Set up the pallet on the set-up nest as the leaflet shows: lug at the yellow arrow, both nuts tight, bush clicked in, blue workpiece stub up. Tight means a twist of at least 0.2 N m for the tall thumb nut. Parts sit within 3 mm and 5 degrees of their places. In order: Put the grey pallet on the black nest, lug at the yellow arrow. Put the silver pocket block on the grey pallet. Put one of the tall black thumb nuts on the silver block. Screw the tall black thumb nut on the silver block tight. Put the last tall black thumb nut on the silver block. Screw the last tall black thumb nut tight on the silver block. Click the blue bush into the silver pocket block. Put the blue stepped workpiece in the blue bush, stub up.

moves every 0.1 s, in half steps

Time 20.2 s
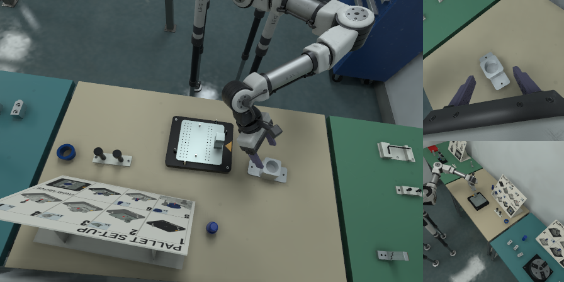C565 R561666315554578468449500414078e604604382

R539528487500460500500e482508482
R539526487500462500500e480494484
R531520488500470500500e482492488
R523514491500478500500
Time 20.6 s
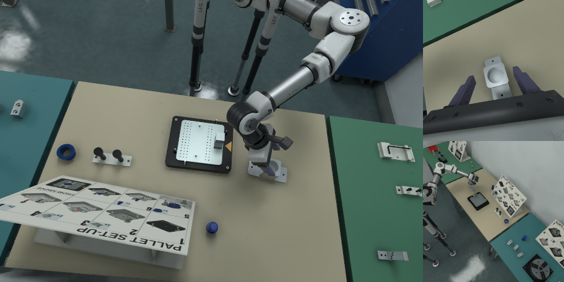C565 R569671312560578483473500404078e600604379

R512508497500488500500
hold
hold
hold
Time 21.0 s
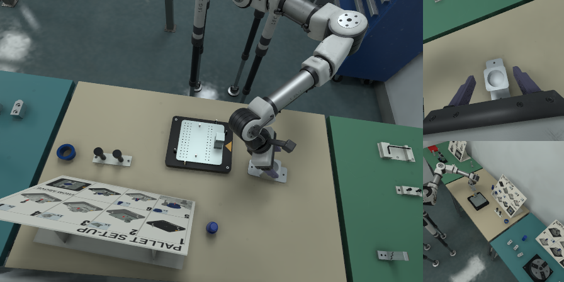C565 R570672312561578486478500402078e599605378

hold
R504518498
R506534497
R506544497
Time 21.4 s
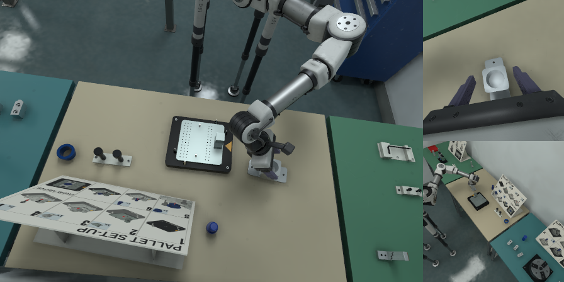C565 R571676311561578486478500402078e600607378

R504542500
R504540500
R504534500
R502520500
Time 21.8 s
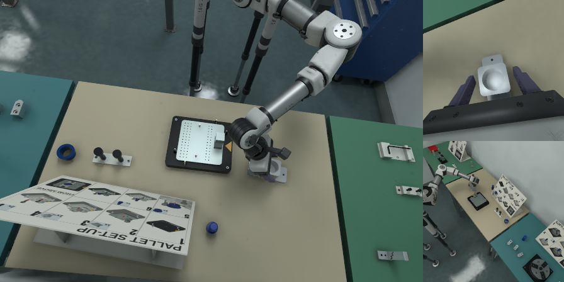C565 R572684311561578487478500402078e600611377

hold
R500500500
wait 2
R500500500500500500460
R500500500500500500460
R500500500500500500460
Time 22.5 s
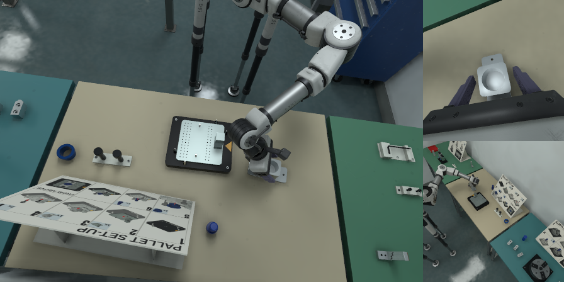C565 R572685311561578486478500402076e600612377

hold
R500500500500500500460
R500500500500500500460
R500500500500500500490
R500500500500500500490
R500500500500500500490
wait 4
R498474500500502500500
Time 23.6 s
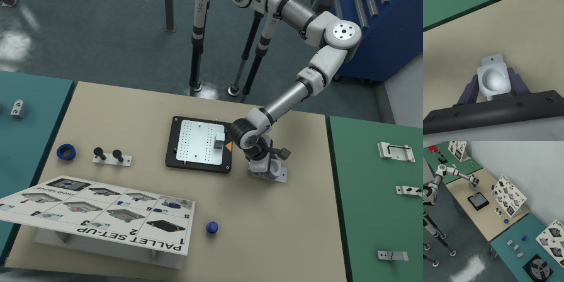C565 R572685311561578486478500402056e600612377

R492448501500504500500
R478420505500514500500
R463408510500526500500
R449414514500534500500
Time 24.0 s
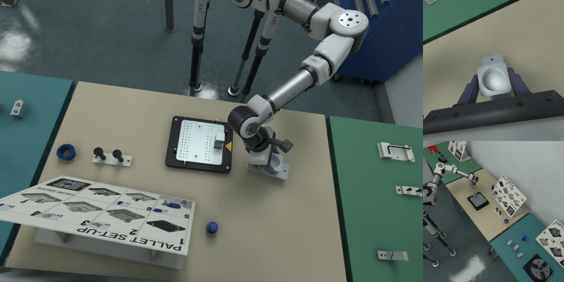C565 R568671312559578481469500405056e600604379

R444430517500538500500
R442448517500538500500
R442454517500538500500
R442460517500538500500
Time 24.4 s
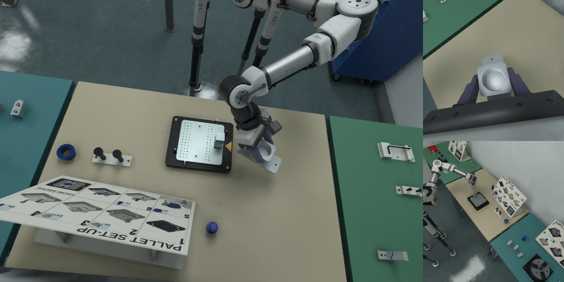C565 R556660316552578466445500417056e601596383

R442464517500538500500
R442468517500540500500
R440470517500540500500
R440472519500540500500e504502504
